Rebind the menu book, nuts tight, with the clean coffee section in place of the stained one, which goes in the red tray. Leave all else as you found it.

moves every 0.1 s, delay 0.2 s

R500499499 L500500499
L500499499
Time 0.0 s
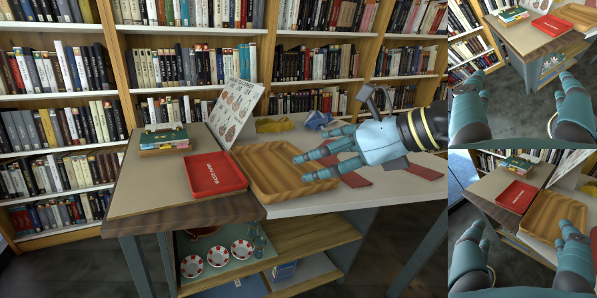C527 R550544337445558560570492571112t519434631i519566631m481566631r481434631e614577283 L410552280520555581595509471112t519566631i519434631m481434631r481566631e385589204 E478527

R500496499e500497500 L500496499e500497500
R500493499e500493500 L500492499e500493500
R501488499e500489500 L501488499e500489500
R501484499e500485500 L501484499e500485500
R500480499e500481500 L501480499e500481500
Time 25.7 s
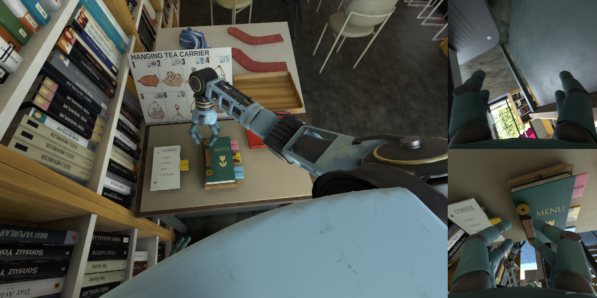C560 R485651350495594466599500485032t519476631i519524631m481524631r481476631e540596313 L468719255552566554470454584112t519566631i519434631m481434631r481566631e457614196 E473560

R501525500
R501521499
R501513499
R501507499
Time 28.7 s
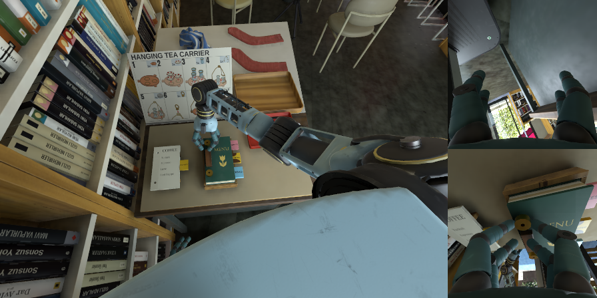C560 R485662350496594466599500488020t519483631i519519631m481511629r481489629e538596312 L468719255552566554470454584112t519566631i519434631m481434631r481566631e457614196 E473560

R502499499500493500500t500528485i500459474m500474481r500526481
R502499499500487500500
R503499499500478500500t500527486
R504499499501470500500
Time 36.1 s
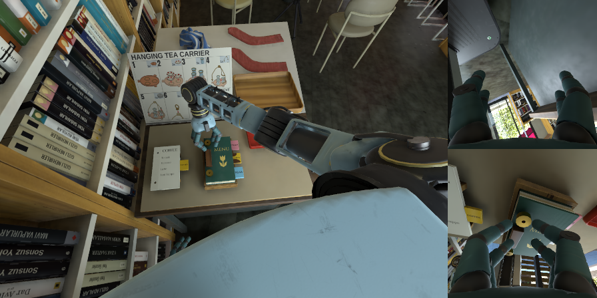C560 R486659350510594468595501531029t519477631i519523631m481523631r481478631e535592315 L468719254552566554470454584112t519566631i519434631m481434631r481566631e457614196 E473560

R499503500500516500500
hold
hold
hold
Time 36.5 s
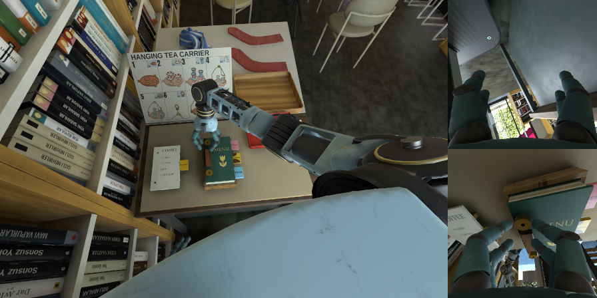C560 R485661350495594466599500486029t519477631i519523631m481523631r481478631e539595313 L468719254552566554470454584112t519566631i519434631m481434631r481566631e456614196 E473560

hold
R501499499500499500500t500505500i500495500m500495500r500504500
R501499499500498500500
Rt500505500i500495500m500495500r500504500
R501499499500496500500t500505500i500501500m500495500r500504500
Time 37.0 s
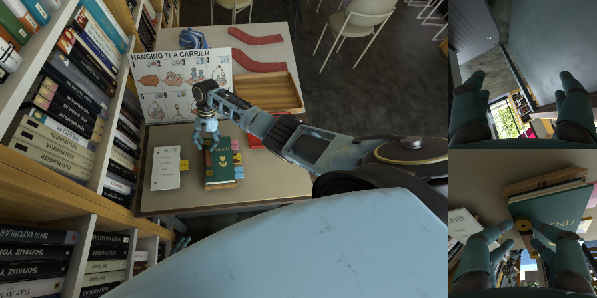C560 R485661350495594466599500485026t519479631i519521631m481521631r481479631e539595313 L468719255552566554470454584112t519566631i519434631m481434631r481566631e457614196 E473560

R502499499500487500500t500501500i500499500m500499500r500502500
R504499499500474500500t500505498i500491497m500493498r500506498
R506499499501455500500t500510496i500482494m500487495r500513495
R507499500501439500500t500514494i500478491m500482492r500517492
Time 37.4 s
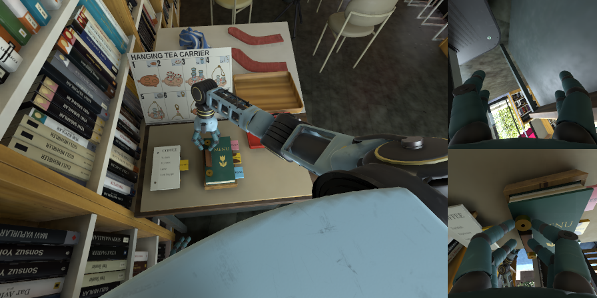C560 R485661350498594466600500494023t519482632i519521632m481516631r481483631e539595314 L468719255552566554470454584112t519566631i519434631m481434631r481566631e457614196 E473560

R507499502501429500500m500487494r500513494
R507499504500426499500t500514495i500479492m500491496r500509497
R506498505500425499500
R505498506500425499500e506498504
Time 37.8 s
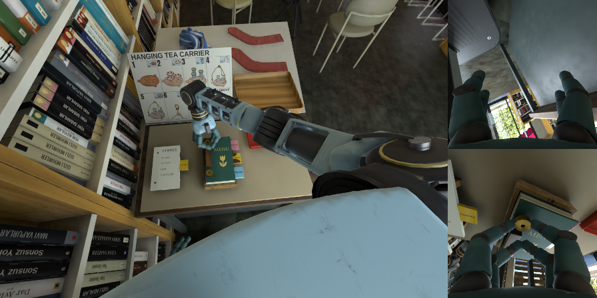C560 R488662350519594473582500557020t519483631i519519631m481505627r481493626e533591316 L468719254552566554470454584112t519566631i519434631m481434631r481566631e457614196 E473560

R504499507500424500500e516500506
R502499507500424500500e523500508
R501499507499425500500
R499499507499425499500
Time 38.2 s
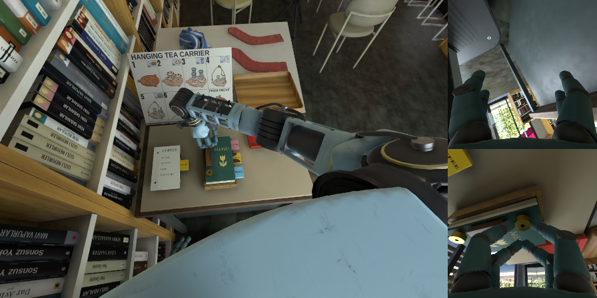C560 R490661353534594498509499600020t519483631i519519631m481506627r481494627e534590317 L468719254552566554470454584112t519566631i519434631m481434631r481566631e457614196 E473560

R497499506500425499500
R495499505500425500500
R494499503500425500500e539488512
R494499502499425500500
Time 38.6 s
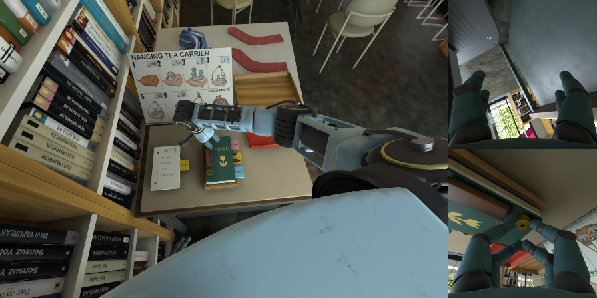C560 R489661356525594525430499572020t519483631i519519631m481506627r481494627e544590319 L468719255552566554470454584112t519566631i519434631m481434631r481566631e457614197 E473560

R493499500499424500500
R493499499499424500500
R493499497500424500500
R493499495500425500500
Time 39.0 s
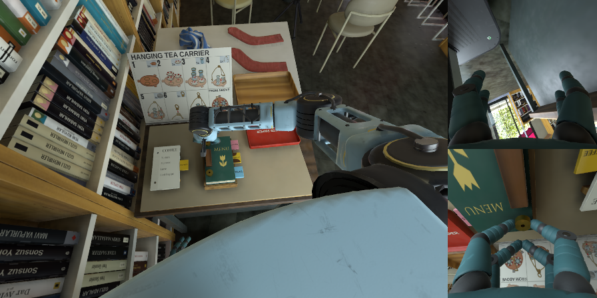C560 R486661358498594534400500493020t519483631i519519631m481506627r481494627e556586323 L468719254552566554470454584112t519566631i519434631m481434631r481566631e456614196 E473560

R494499494500425500500e516480508
R495499493500425500500e507481509
R497499493500425501500
R498498493500425501500
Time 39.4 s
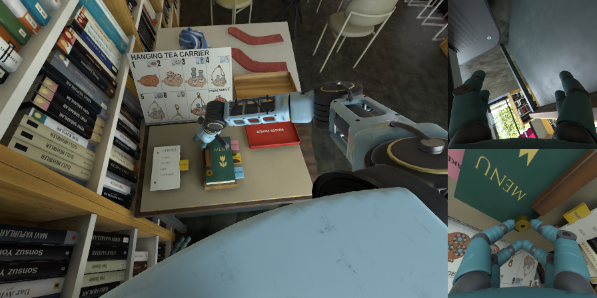C560 R483661356473594520441501419020t519483631i519519631m481506627r481494627e565580325 L468719254552566554470454584112t519566631i519434631m481434631r481566631e456614196 E473560

R500498493500425501500
R501498493500426500500
R502498494499436500500
R502498495499450500500
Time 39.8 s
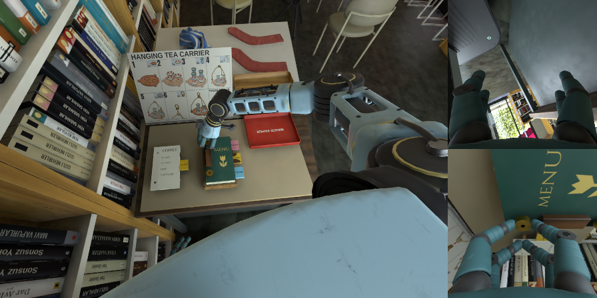C560 R482661353467594493522501403020t519483631i519519631m481506627r481494627e564576328 L468719255552566554470454584112t519566631i519434631m481434631r481566631e457614196 E473560

R502499497499469501500
hold
hold
hold
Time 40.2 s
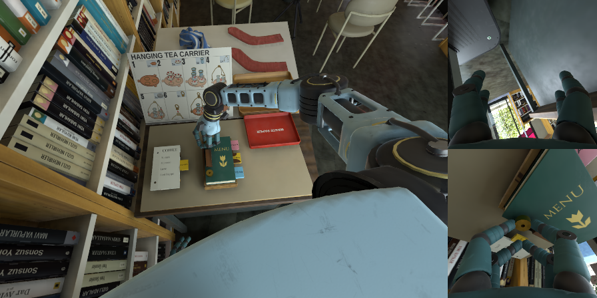C560 R483661351475594476570500428020t519483631i519519631m481506627r481494627e556577328 L468719254552566554470454584112t519566631i519434631m481434631r481566631e457614196 E473560

hold
Rt500510497i500483494m500494497r500505497
R500498499501503500500t500503499i500494498m500498499r500502499
R500495500501513500500t500499500i500501500m500501500r500499500
R499492502500526500500t500497500i500503500m500503500r500497500e515493502
R498491504500545500500t500495500i500505500m500505501r500495501
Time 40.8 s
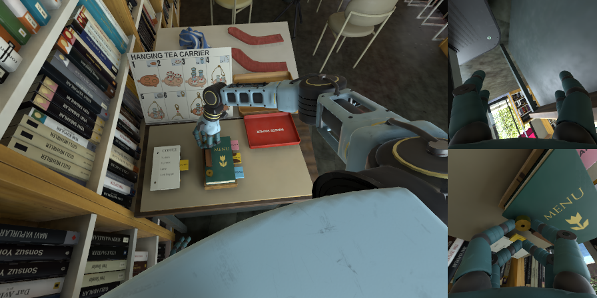C560 R483661351475594476571500429020t519482631i519519631m481506627r481493627e556578328 L468719255552566554470454584112t519566631i519434631m481434631r481566631e457614196 E473560

R498493505500560500500t500494500i500505500m500511502r500489502
R499496505500571500500t500497500i500502500m500512503r500489503
R500498506499575501500i500499500m500511503r500490503
R501498506500576501500t500501500r500493502
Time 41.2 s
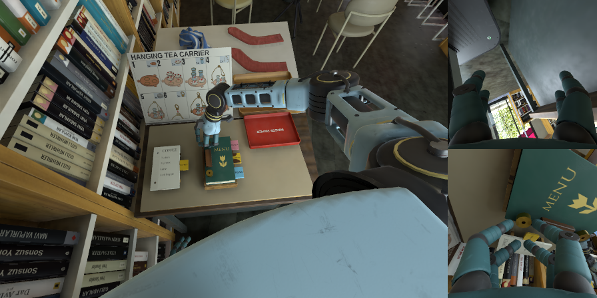C560 R482659353468594492526501404032t519477631i519524632m481513629r481486629e564575328 L468719254552566554470454584112t519566631i519434631m481434631r481566631e456614196 E473560

R502499506500576501500m500504501
R504499505500576501500
R505499505501577501500e484515495
R507499503501577501500m500501500e477516495
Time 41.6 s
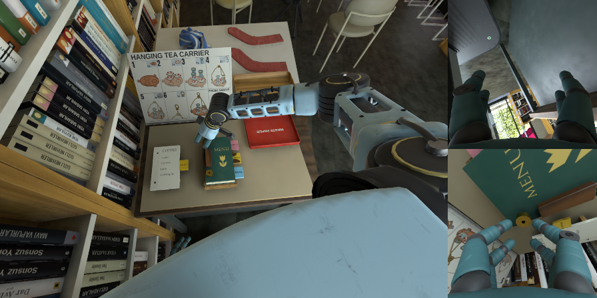C560 R483659356472594519444500417030t519477631i519523631m481521631r481478631e565578326 L468719255552566554470454584112t519566631i519434631m481434631r481566631e456614196 E473560

R507499502501577500500e470516495
R508499500501577500500
R508499498500576500500
R508499495500576500500
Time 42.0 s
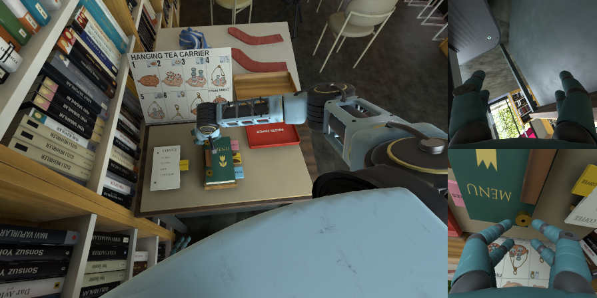C560 R485659358492594533402500479029t519477631i519523631m481522631r481478631e560582325 L468719255552566554471454584112t519566631i519434631m481434631r481566631e456614197 E473560

R507499494500576500500
R506500492500576499500
R504500491500576499500e463505490
R503500490500576499500e467502491
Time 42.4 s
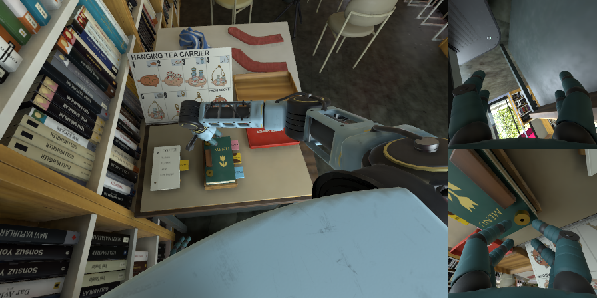C560 R488658357520594527421499561029t519477631i519523631m481522631r481478631e548587322 L468719255552566554470454584112t519566631i519434631m481434631r481566631e457614196 E473560

R501499491501576500500e472499493
R500499491501576500500
R498499491500575500500
R496500492500575500500
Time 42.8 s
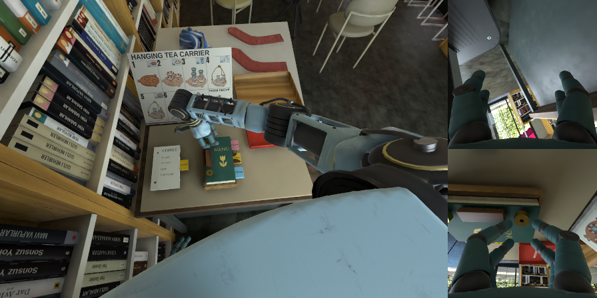C560 R490658354534594501496500600029t519477631i519523631m481522631r481478631e537589319 L468719255552566554470454584112t519566631i519434631m481434631r481566631e457614196 E473560

R495500493500575500500
R494502494500575500500
R494504496500574500500
R495506498500564500500e520514494
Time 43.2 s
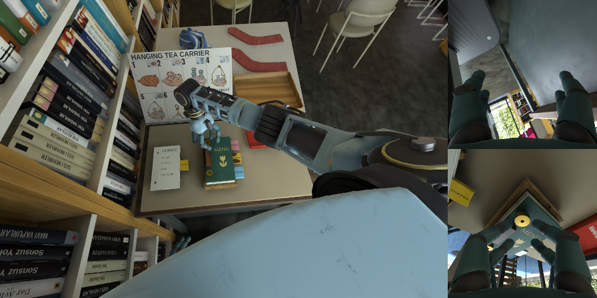C560 R488659351523594475574500568029t519477631i519523631m481522631r481478631e533589317 L468719255552566554470454584112t519566631i519434631m481434631r481566631e457614196 E473560

R495507499500550500500
R498506500500531500500
R498503499
hold
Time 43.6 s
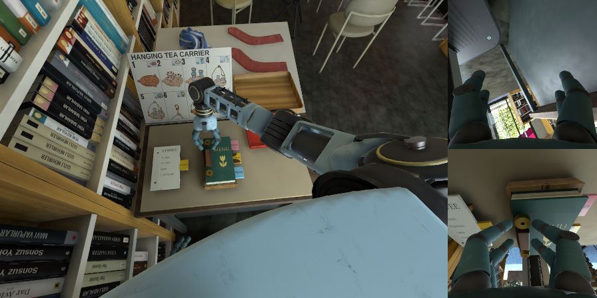C560 R486660350499594466600500498029t519477631i519523631m481522631r481478631e539594315 L468719254552566554470454584112t519566631i519434631m481434631r481566631e456614196 E473560

hold
hold
hold
R501499499500499500500t500505500i500494500m500495500r500505500
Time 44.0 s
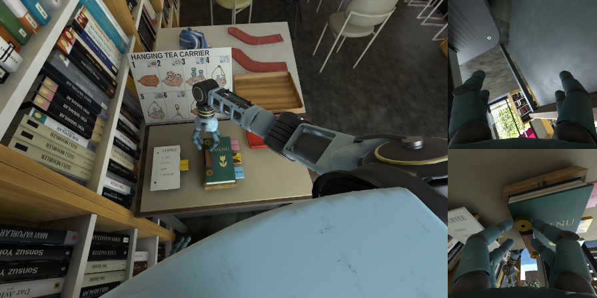C560 R485661350494594466599501485029t519477631i519523631m481522631r481478631e540595314 L468719255552566554470454584112t519566631i519434631m481434631r481566631e457614196 E473560

hold
R501499499500498500500t500505500i500494500m500495500r500505500
R501499499500496500500t500501500i500498499
R502500498500486500500t500505498i500490497m500493498r500507498
R503500498500474500500t500510496i500483494m500487495r500513495
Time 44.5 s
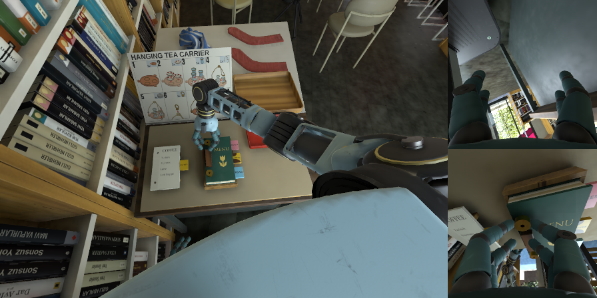C560 R485661350495594466599500486023t519481632i519520632m481518631r481482631e540595314 L468719255552566554470454584112t519566631i519434631m481434631r481566631e456614196 E473560

R505499499501455500500t500514494i500478491m500483492r500518492
R506499500501440500500t500513495r500514493
R507499502501430500500t500513495i500478491m500491496r500509496
R507499504500426499500
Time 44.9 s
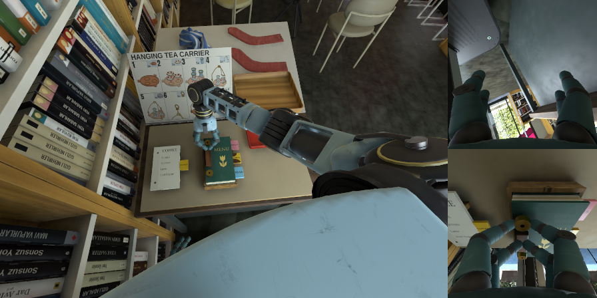C560 R486661349506594467598501520020t519482630i519518631m481506627r481494627e537593315 L468719254552566554470454584112t519566631i519434631m481434631r481566631e457614196 E473560

R507498505500425499500m500493497
R505498506500424499500e506497505
R504499507500424500500e516499506
R502499507500424500500e522499508
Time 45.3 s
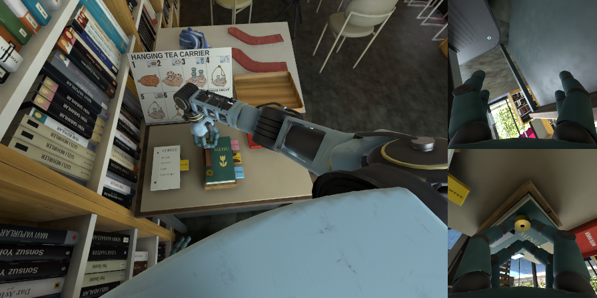C560 R489661352529594483551499586020t519482630i519518631m481506627r481494627e532590316 L468719255552566554470454584112t519566631i519434631m481434631r481566631e457614196 E473560

R500499506499425500500e527499508
R499499506499425499500e531497510
R497499505499425499500e534494511
R496499505500425500500e536491511
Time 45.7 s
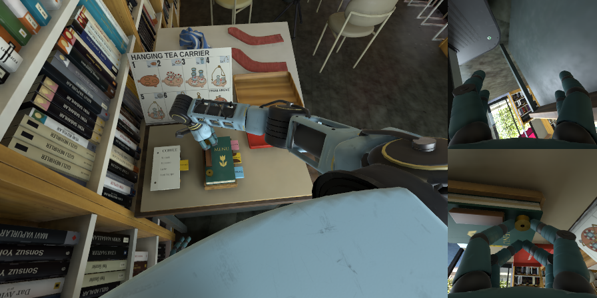C560 R490661355532594512467499594020t519483630i519518631m481506627r481494627e539589319 L468719254552566554470454584112t519566631i519434631m481434631r481566631e457614196 E473560

R494499503500425500500e537488510
R494499502500424500500e537486510
R493499500499424500500
R493499499499424500500
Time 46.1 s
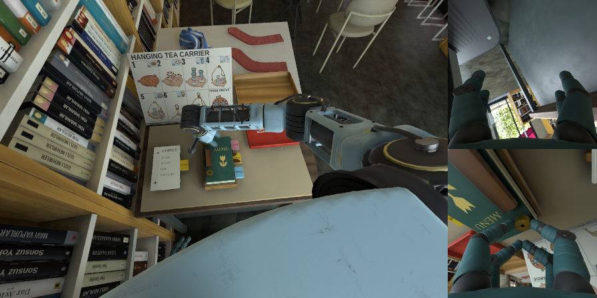C560 R487661357512594533407499536020t519483630i519518631m481506627r481494627e550587322 L468719254552566554471454584112t519566631i519434631m481434631r481566631e457614196 E473560

R493499497499425500500
R494498496500425500500
R495499494500425500500
R496499494500425500500
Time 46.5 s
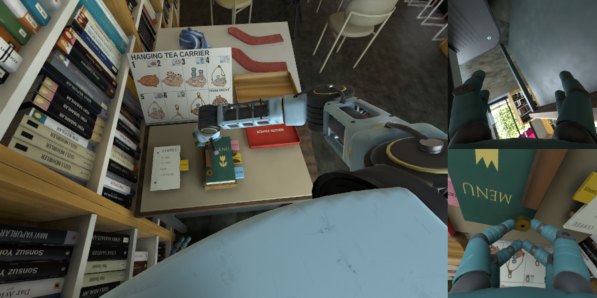C560 R484661357484594530412500452020t519483630i519518631m481506627r481494627e561582325 L468719254552566554470454584112t519566631i519434631m481434631r481566631e456614196 E473560

R497499493500425500500
R499498493500425501500
R500498492500424501500
R502498492500426501500e477500504
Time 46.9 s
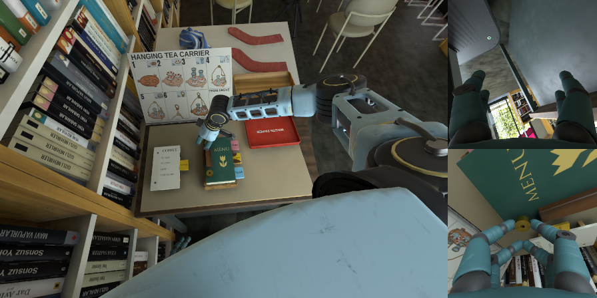C560 R482661354468594507480500402020t519483630i519518631m481506627r481494627e565577327 L468719254552566554470454584112t519566631i519434631m481434631r481566631e457614196 E473560

R502498493499436501500e474501503
R503498495499450501500e476501502
R502498497499469500500
R501498498500485500500
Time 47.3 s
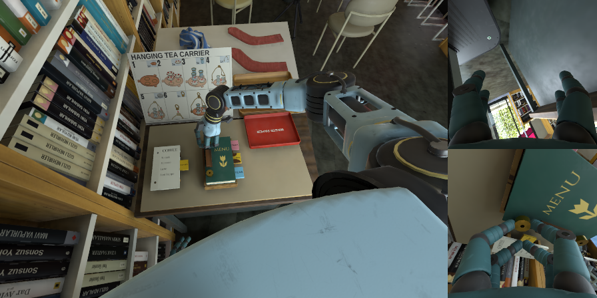C560 R483661351472594481556500417020t519482630i519518631m481506627r481494627e560576328 L468719254552566554470454584112t519566631i519434631m481434631r481566631e457614196 E473560

hold
hold
hold
Rt500506498i500488496m500496498r500504498
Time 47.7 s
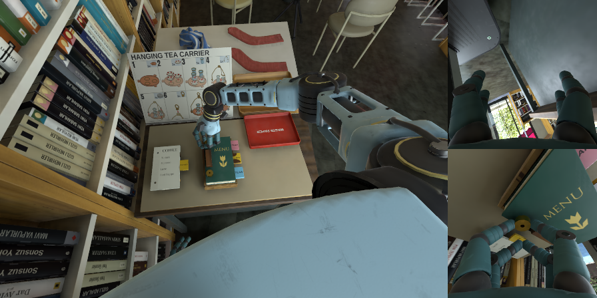C560 R483661351476594475571500430020t519482630i519518631m481506627r481494627e555576328 L468719254552566554470454584112t519566631i519434631m481434631r481566631e457614196 E473560

R500498500500503500500t500499500i500499500m500500501r500499500
R500495501500513500500t500498500i500502500m500502500r500498500
R499492502501527500500t500496500i500504500m500504500r500496500
R499491504501545500500i500504499m500504500
R498492505501560500500r500497500e525490501
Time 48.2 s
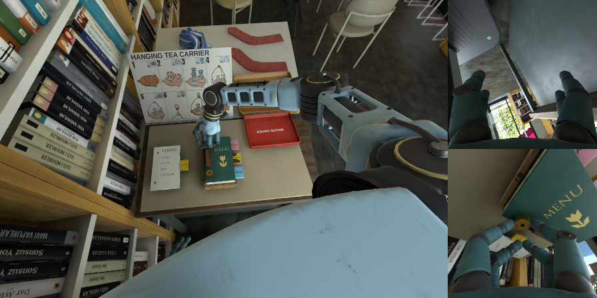C560 R483660351474594477566500425024t519480631i519520632m481508627r481492627e556576328 L468719254552566554470454584112t519566631i519434631m481434631r481566631e457614196 E473560

R499495506500570501500t499500500m500507502r500492502e522493500
R500497506499575501500i500500499m500509503r500490503
R501499505499576501500t500500501i500499500m500510503r500490503
R502499505500576501500r500493502
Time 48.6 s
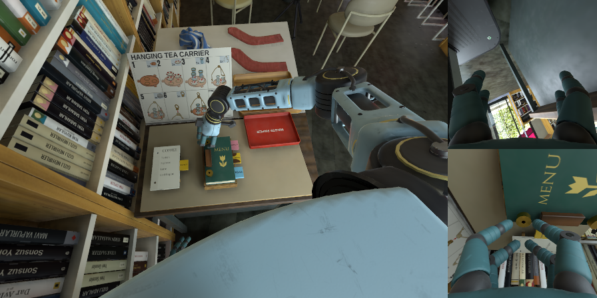C560 R482658354467594499505501400029t519478630i519524631m481513628r481487628e564574329 L468719255552566554470454584112t519566631i519434631m481434631r481566631e456614196 E473560

R504499505501576501500m500505501r500495501
R505499505501577501500r500497501
R506499504501577501500
R507499503501577500500e471517494
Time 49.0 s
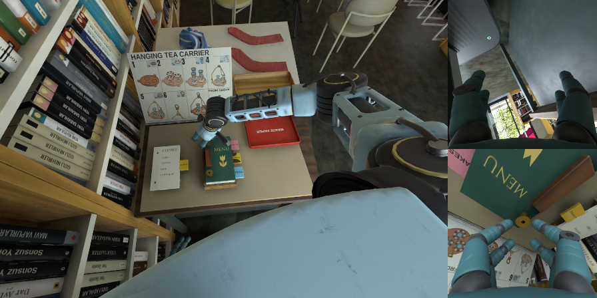C560 R483658356477594524428500431029t519478631i519523631m481521631r481479630e565576327 L468719255552566554471454584112t519566631i519434631m481434631r481566631e456614196 E473560

R508499500501577500500e466516494
R508499498500577500500e463515493
R508499495500577500500e463514491
R508500494500576500500
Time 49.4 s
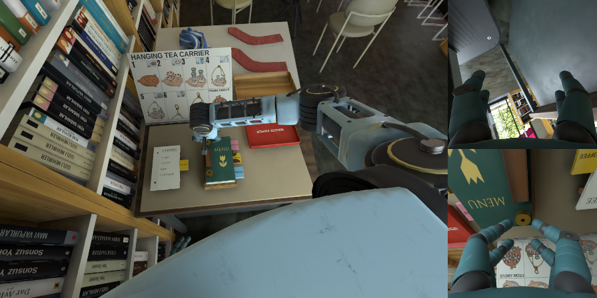C560 R486658358503594534401500511029t519478631i519523631m481522631r481477631e557582325 L468719255552566554470454584112t519566631i519434631m481434631r481566631e456614196 E473560

R506500492500576499500
R505500491500576499500
R503500490500576499500
R501499490501575500500
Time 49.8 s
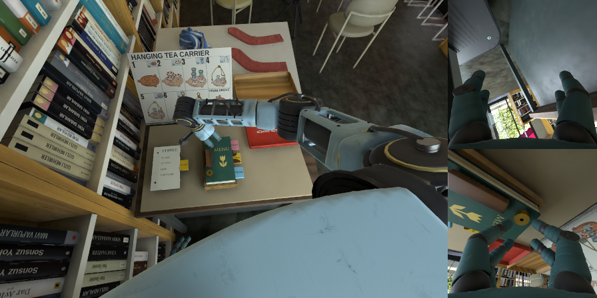C560 R489658356528594519445500584029t519478631i519523631m481522631r481477631e545587322 L468719255552566554470454584112t519566631i519434631m481434631r481566631e456614197 E473560

R499499490501575500500e478500494
R498500491500575500500e486499497
R497500492500575500500e493500498
R495500493500575500500e502504498
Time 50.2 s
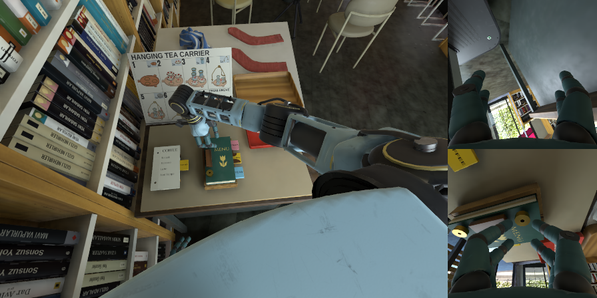C560 R489658352531594487539500592029t519478631i519523631m481522631r481477631e535588319 L468719255552566554470454584112t519566631i519434631m481434631r481566631e457614197 E473560

R494501495500576500500
R493503497500574500500
R494506498500564500500
R496508499500550500500
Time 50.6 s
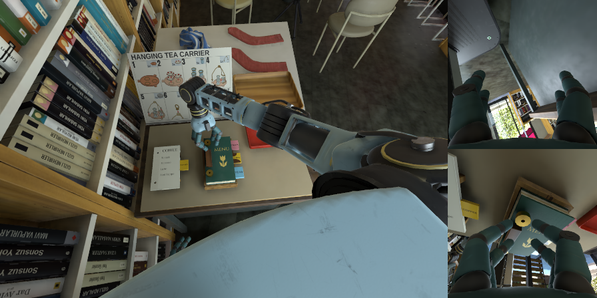C560 R487659350513594469591500540029t519478631i519523631m481522631r481477631e535589318 L468719254552566554470454584112t519566631i519434631m481434631r481566631e457614196 E473560

R498506499500531500500
hold
hold
R500500499
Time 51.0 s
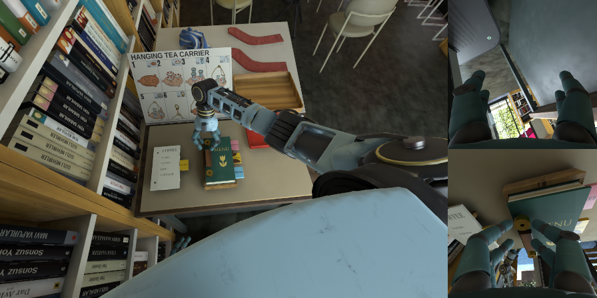C560 R485661350495594466599500487029t519478631i519523631m481522631r481477631e541594315 L468719254552566554470454584112t519566631i519434631m481434631r481566631e456614196 E473560

R500500499
hold
Rt500506500i500495500m500496501r500505500
R500500499500499500500
R500500499500498500500t500506500i500495500m500495500r500505500
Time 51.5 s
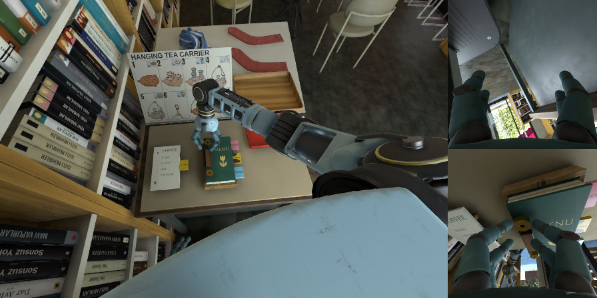C560 R485661350495594466599500485028t519478631i519523631m481522631r481477631e541594315 L468719255552566554470454584112t519566631i519434631m481434631r481566631e457614196 E473560

Rt500502500i500499500
R501500499500492500500t500506497i500491497m500493497r500507497
R503500499500481500500t500510496i500484494m500486495r500513495
R504500499500464500500t500514494i500479491m500482492r500517492
